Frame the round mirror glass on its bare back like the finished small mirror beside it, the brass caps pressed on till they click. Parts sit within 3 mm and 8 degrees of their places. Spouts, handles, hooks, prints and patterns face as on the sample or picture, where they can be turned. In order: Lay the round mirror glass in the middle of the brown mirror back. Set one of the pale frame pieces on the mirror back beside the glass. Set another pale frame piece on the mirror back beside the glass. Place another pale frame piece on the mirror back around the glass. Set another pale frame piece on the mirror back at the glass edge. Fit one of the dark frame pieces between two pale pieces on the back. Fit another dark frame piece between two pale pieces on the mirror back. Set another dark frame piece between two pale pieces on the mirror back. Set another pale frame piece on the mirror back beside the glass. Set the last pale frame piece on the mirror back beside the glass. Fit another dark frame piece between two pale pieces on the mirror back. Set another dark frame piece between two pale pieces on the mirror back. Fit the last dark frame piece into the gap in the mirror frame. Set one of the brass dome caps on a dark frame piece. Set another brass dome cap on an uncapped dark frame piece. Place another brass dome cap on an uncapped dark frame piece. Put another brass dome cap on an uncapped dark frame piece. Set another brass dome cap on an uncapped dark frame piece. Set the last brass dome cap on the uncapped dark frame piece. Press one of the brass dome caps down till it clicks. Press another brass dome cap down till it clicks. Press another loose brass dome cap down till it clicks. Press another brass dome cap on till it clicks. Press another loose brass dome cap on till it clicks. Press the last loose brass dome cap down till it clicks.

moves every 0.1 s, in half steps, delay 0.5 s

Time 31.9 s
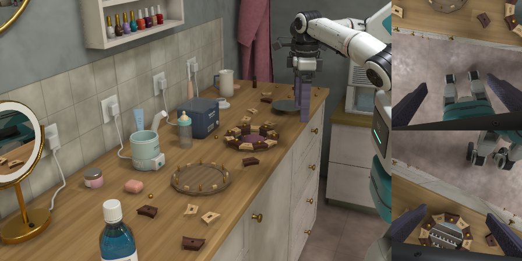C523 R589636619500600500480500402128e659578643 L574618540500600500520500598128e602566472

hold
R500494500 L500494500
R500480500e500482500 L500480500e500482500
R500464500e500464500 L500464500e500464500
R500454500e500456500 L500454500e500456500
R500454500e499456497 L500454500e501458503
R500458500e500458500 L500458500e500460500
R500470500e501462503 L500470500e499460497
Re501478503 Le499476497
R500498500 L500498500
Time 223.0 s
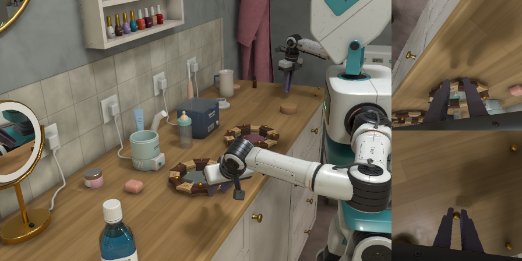C523 R607671754492599512580499561015e664618694 L505669517480576561405500469029e580619432

R440488408496482500500
R440490408498480499500
R438492407498474499500
R438492407497472501500
R440494408497474501500
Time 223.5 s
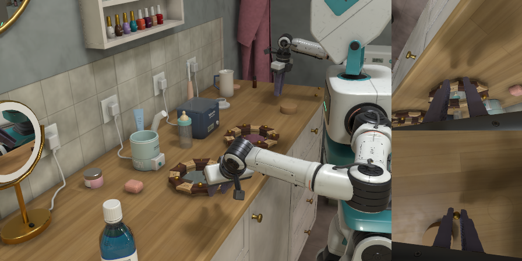C523 R590667729492599510565498576015e663618695 L505669517480576561405500469029e580619432

R438496407499474502500
R438496407499476502500e430496506
R438496407497476501500e426490505 Le500496500
R440496408497476501500e420490499 Le500502500
R440496408500478500500e416494494
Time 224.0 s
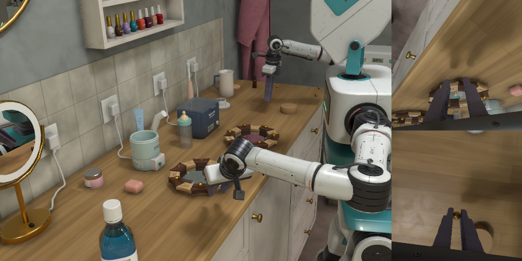C523 R572664701491599506545499589015e649618698 L505669517480576561405500469029e580619432

R440494408500478500500
R438494407497476501500
R438496407497476501500
R440496408499478502500
R440496408499478502500
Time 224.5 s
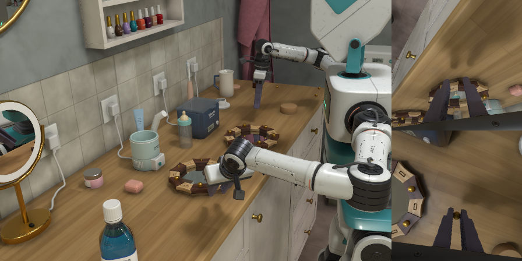C523 R557663678490599503525500597015e632617699 L505669517480576561405500469029e580618432

R440498408499476502500
R438498407499472502500e420488451
R438500407499472502500
R439500409499476502500
R439502409499480502500
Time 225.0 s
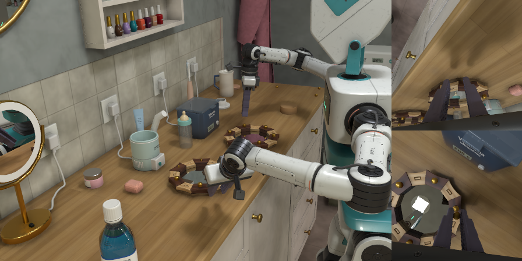C523 R541661652490599501504500600015e606615693 L505669517480576561405500469029e580619432

R438502407498480503500
R438504407500480504500
R440506408500480504500
R440506408498478503500
R439506409498478503500
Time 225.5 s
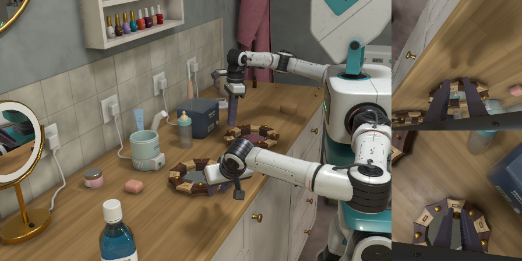C523 R524661626490599498480500598015e583613678 L505669517480576561405500469029e580619432

R439508409500478504500
R440508412500476504500
R452512430500482504500
R472522458500490504500
R486522484
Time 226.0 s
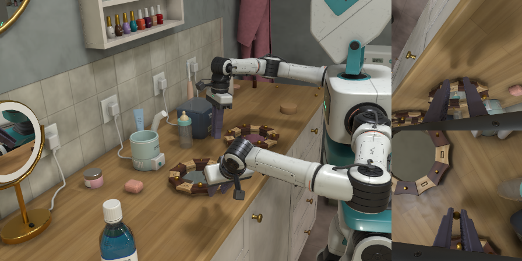C523 R506663598490599494459501591015e565612650 L505669517480577561405500469029e580619432

R494512498
hold
hold
hold
R500512500499500497500
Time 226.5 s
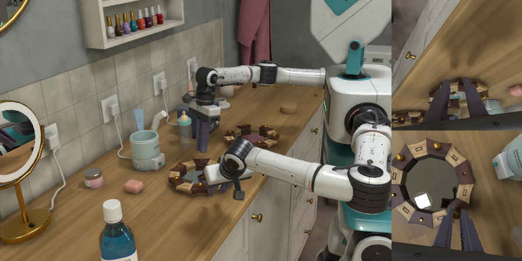C523 R495666580489599493446500584015e560612632 L505669517480576561405500469029e580619432

R499522497
R499522497
R500516500
R500514500
R500512500
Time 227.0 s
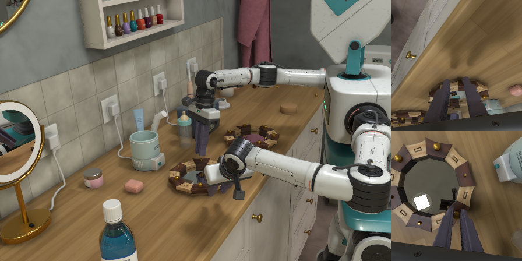C523 R494668580488599492445500584015e560613632 L505669517480576561405500469029e580619432

R500508500
hold
hold
R500504500500500500515
hold
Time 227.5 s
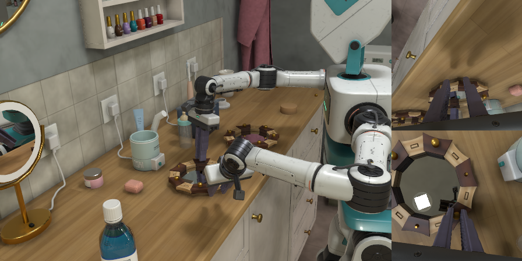C523 R494673580489599492445500584015e559616632 L505669517480576561405500469029e580619432

hold
hold
hold
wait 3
R502488501
R504468505
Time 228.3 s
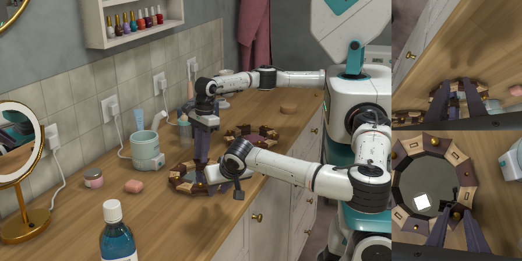C523 R494674580489599492445500584030e559616632 L505669517480576561405500469029e580619432

R519458522500506500500
R543462551499516497500
R562472575498520496500
R568478583498520496500
R569484582499520494500
R568490576500522496500
R568496576500526496500
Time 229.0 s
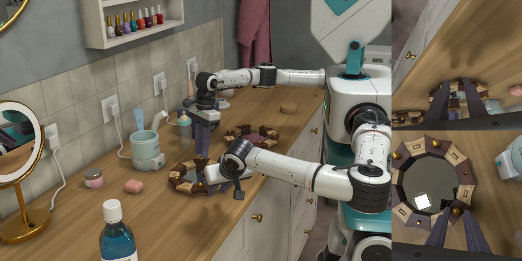C523 R496668581488599492447500585030e560614635 L505669517480576561405500469029e580619432

R569498582500526496500
R571502585499524494500
R572504584499524494500
R572504584500524496500
R571502585499524497500
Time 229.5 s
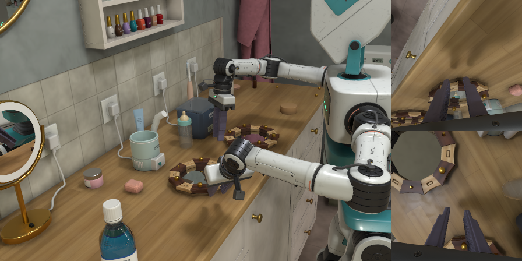C523 R513663603489599493464502593030e570613661 L505669517480576561405500469029e580619432

R573502587499524497500
R573502587500524496500
R572502584500524496500
R571502583499524494500
R570502584500524496500
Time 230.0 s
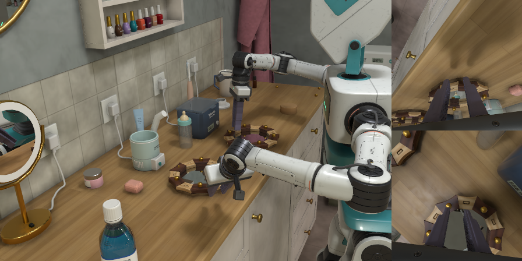C523 R532663625490599495487503599030e588615682 L505669517480576561405500469029e580619432

R571502585500524496500
R572502584499524497500
R571500583499524497500
R571500583500524496500
R571502583500524496500
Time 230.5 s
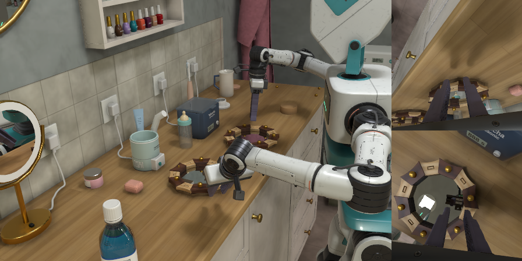C523 R554663651491600496513505599030e620617698 L505669517480576561405500469029e581619432

R570502584499524497500
R571502585501524498500
R572502584502524497500e575506479
R571500583500524496500e563510476 Le501496503
R570500584499524497500e555506476
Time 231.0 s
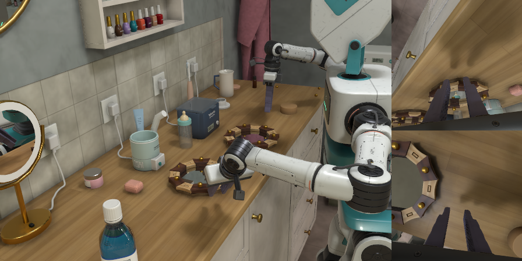C523 R573664674493600498535505593030e649618698 L505669517480576561405500469029e581619432

R570502584499524497500e551502476
R572504584500524496500e544496476
R572502584502524497500e539480475
R571502583502524497500e533468478
R571500583501524498500
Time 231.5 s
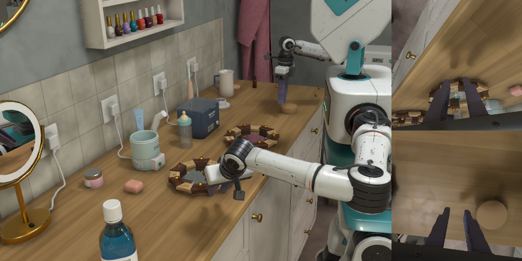C523 R591664695495600498554504584030e666619693 L505669517480576561405500469029e581619432

R569500582501526498500
R566502579500528496500
R563504576500530496500
R561508572502526497500
R560510573502522497500e492506505
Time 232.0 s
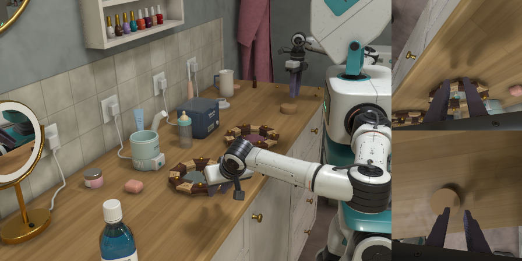C523 R612664720497600499573503568030e680614686 L505669517480576561405500469029e581619432

R564514578501518498500
R565518581501516498500
R567522581504516498500
R556520569504514498500
R541516552504512498500
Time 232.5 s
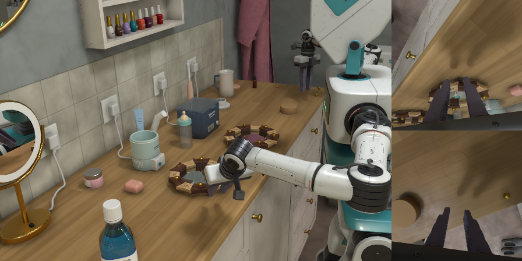C523 R631666741499600499588502547030e679613686 L505669517480576561405500469029e580618432

R523510531501508498500
R508504514
hold
hold
hold
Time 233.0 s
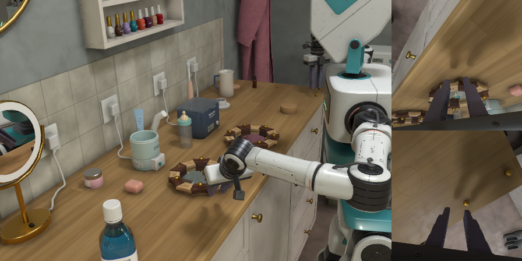C523 R646670760499600499594501534030e672613690 L505669517480576561405500469029e580618432

R498514499503500499500
R498528496
R499536497
R498540499e504510498
R498534499e503510499
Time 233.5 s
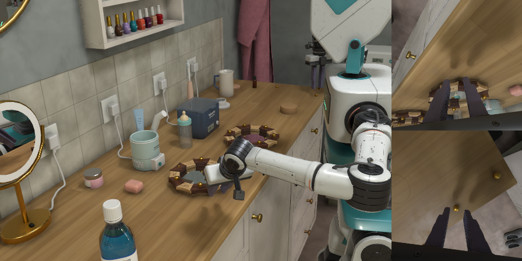C523 R649671764500600499595500531030e668613692 L505669517480576561405500469029e581618432

R500522500e503510499
R500510500
hold
hold
hold
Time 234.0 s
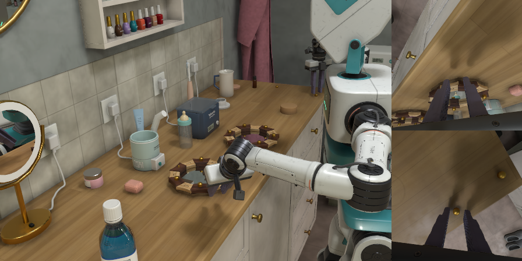C523 R649679764500600501595500531030e671615691 L505669517480576561405500469029e580619432

R500500500500500500470
hold
hold
hold
hold
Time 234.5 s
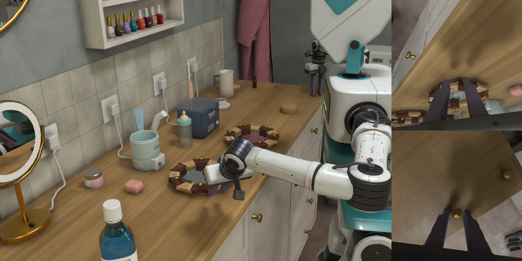C523 R649682763500600501595500531030e671616691 L505669517480576561405500469029e580618432

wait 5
R500496500
R499478497
R498460489
R494462475496490500500
R491476461491478499500
R487494446487470501500
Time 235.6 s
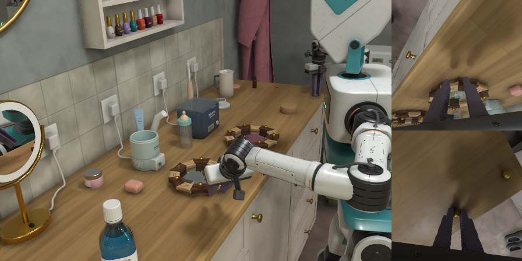C523 R649682764500600501595500531015e671616691 L505669517480576561405500469029e580618432

R483504437486466503500
R479506428486464503500
R475506423486464503500e528504482
R468504416487466501500e525504483
R460500411489468502500e526504481
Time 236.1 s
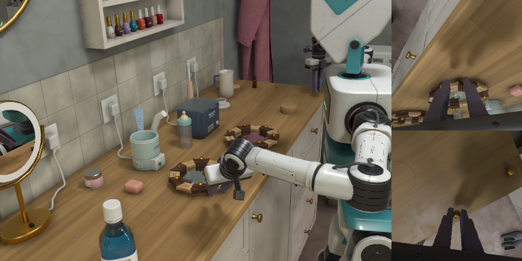C523 R647674757500600497591501541015e673614690 L505669517480576561405500469029e580618432

R452494408493470503500e523490482
R448492410496472502500e518476483
R444490410497476501500e512488489
R439488409498478503500
R439490409498478503500
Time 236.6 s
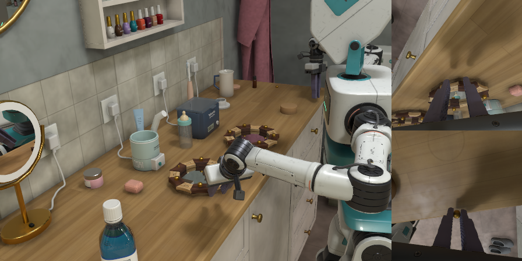C523 R640676736502599486572508568015e681614685 L505669517480576561405500469029e580619432

R439490409498478503500
R439488409499478502500
R439488409499478502500e474510522
R439490409498478503500e467514526
R439490409498478503500e456514532
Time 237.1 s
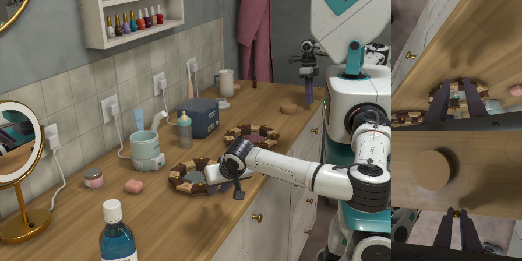C523 R626673711504599485553510584015e686611681 L505669517480576561405500469029e580619432

R440488408496478502500
R439488409497478501500
R441490410499480502500
R442490409498480503500
R440488408498478503500
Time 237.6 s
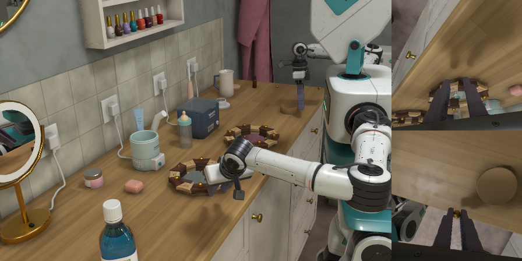C523 R610671686506599486534511593015e681612685 L505669517480576561405500469029e580619432

R439490409499478502500
R439490409499478502500
R442490409498478503500e363510503
R442488409498478503500e364500490
R441488410499478502500
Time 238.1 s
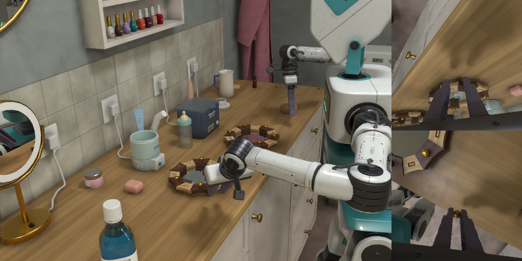C523 R592667659507599487512512599015e654617697 L505669517480576561405500469029e580619432

R439490409499478502500
R440490408498478503500
R440490408498478503500e391486445 Le499500502
R442490409498478503500e402476438
R442488409498478503500e414462434
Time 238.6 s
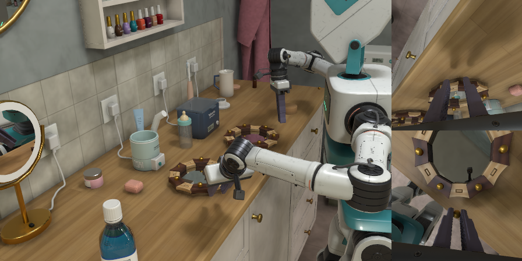C523 R577664636508599489493512599015e623620698 L505669517480577561405500469029e580618432

R440488408498478503500e419466425
R439488409498478503500e425478420
R439490409498476503500
R439490409498476503500
R441490410498478503500
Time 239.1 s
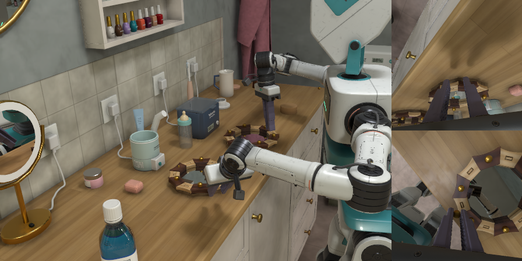C523 R561662611509599490472512595015e590617684 L505669517480577561405500469029e580619432

R441490413498476503500
R438494418500474504500
R427504435502476508500
R414516453502478511500
R406530476506476513500
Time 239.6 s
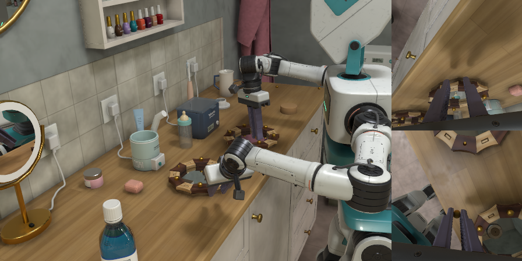C523 R544658583510599492450512586015e567610655 L505669517480577561405500469029e580619432

R409538497508476514500
R436540504504484512500
R466538505502492508500
R485524505
hold
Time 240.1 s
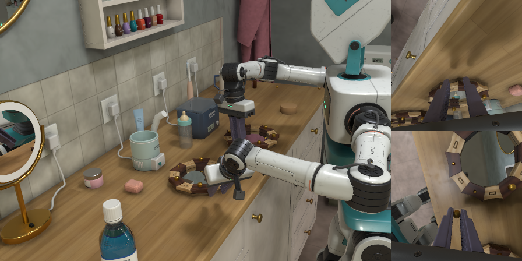C523 R526660568507600496433507574015e561608635 L505669517480576561405500469029e580619432

hold
hold
R499510502
R498522503
R498522503
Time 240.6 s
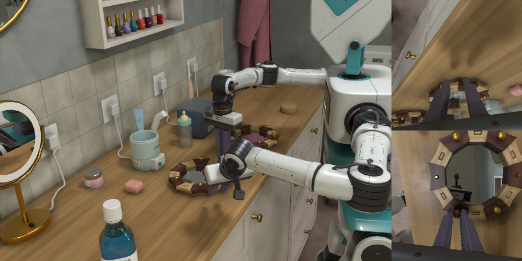C523 R514668568500600500426500567015e559611627 L505669517480576561405500469029e580619432

R499516502
R500514500
R500514500
hold
hold
R500504500501500498515
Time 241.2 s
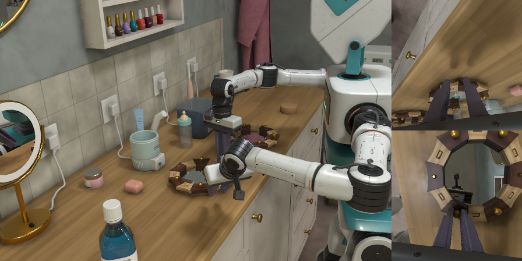C523 R514672568500600500426500567015e559613628 L505669517480576561405500469029e580619432

hold
hold
hold
hold
hold
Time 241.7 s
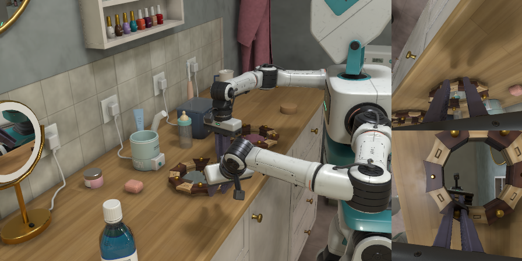C523 R514674568500600500426500567015e559614628 L505669517480576561405500469029e580619432

hold
hold
R500496500
R502478504
R505460510499502502500
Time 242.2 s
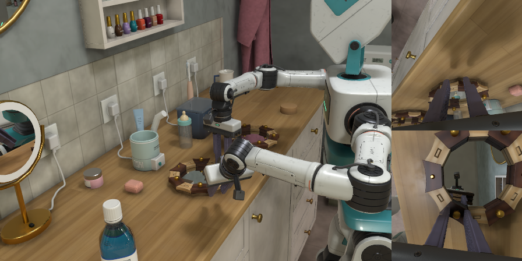C523 R514674568500600500426500567030e559614628 L505669517480576561405500469029e580619432

R516462531500516504500
R526474552503528507500
R534480566502534508500
R537480573502536508500
R538480574502536508500
R538480574502536508500
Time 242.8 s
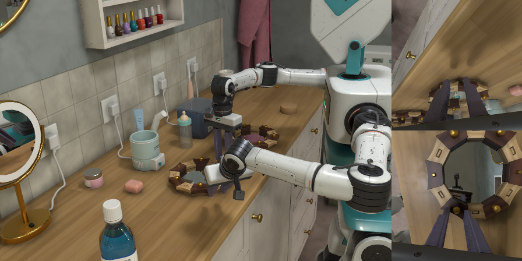C523 R515669570499600500427499568030e559612629 L505669517480576561405500469029e580619432

R537480576503538507500
R541480578505538508500
R546482581505536508500
R548484585502536508500
R552484590502536508500e567474573
